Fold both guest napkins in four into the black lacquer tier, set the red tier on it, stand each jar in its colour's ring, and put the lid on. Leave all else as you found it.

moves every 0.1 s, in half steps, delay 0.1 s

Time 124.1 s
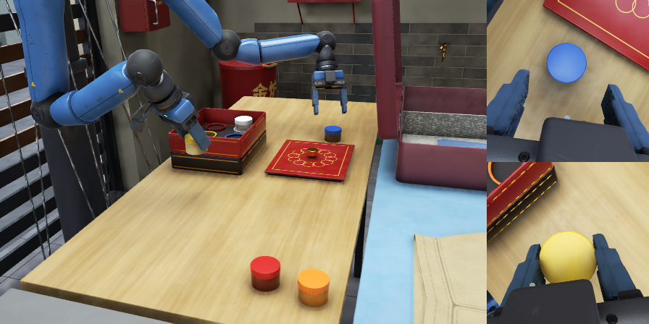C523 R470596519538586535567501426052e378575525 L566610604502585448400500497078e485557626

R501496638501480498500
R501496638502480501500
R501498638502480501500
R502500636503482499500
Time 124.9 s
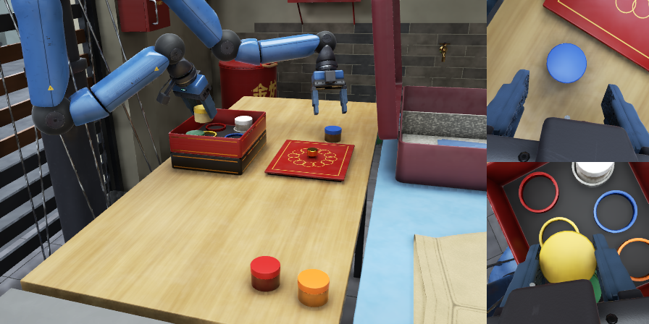C523 R470596574528586543584501445052e387577517 L566610604502585448400500497078e485557626

R500500531
hold
R499500502500500500500
hold
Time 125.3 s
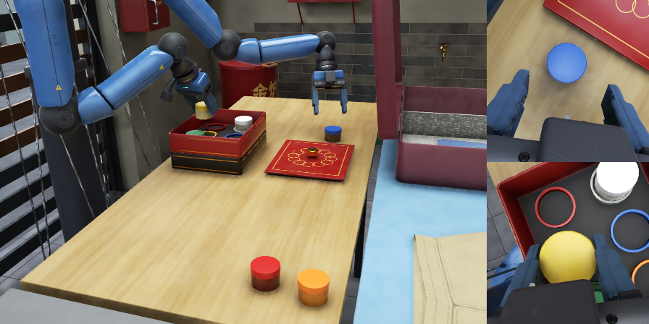C523 R470596578527585545585501447052e389577517 L566610604502585448400500497078e485557626

R500502500
R501524498
R500548496
R498554495
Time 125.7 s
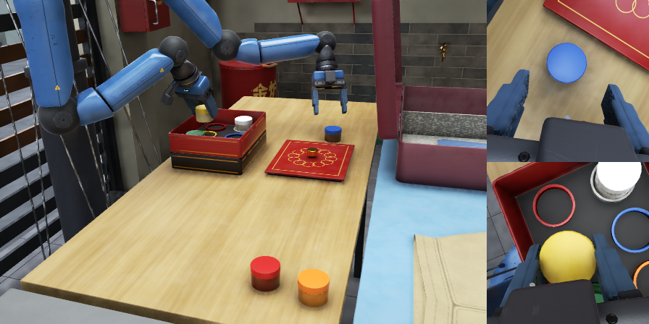C523 R470601578527585545585501447052e387576516 L566610604502585448400500497078e485557626

R499548497
R498536499
R500526500500500500510
R499516502500500500508
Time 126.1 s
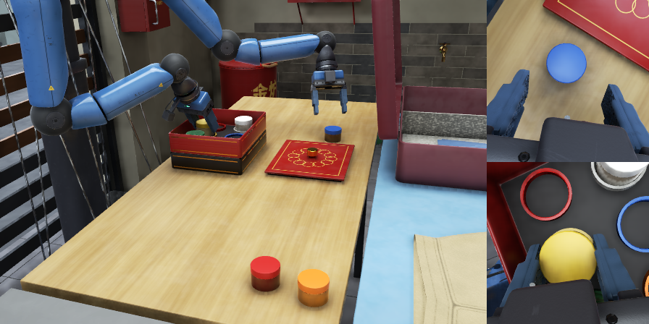C523 R470610577527585545585501447052e385576515 L566610604502585448400500497078e485557626

R500510500
hold
hold
hold
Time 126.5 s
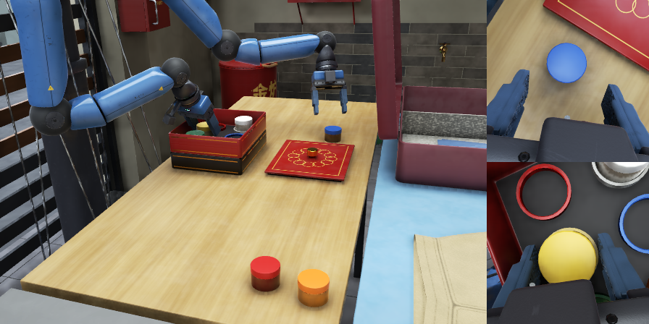C523 R470611577527585545585501447060e384576515 L566610604502585448400500497078e485557626

hold
hold
R500476500
R498448499
R500416496
